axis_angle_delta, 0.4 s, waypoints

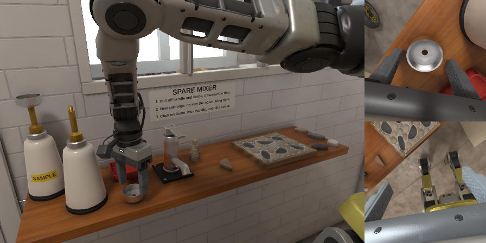R 335 67 377, 0 0 -100, 0 -100 0, 110. L 145 573 41, 0 0 -100, 58 81 0, 71. Base. Camera -394 412 406, 94 5 -34, 5 -100 -2

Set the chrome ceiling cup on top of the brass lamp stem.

left position: -0.1 0.0 -2.0
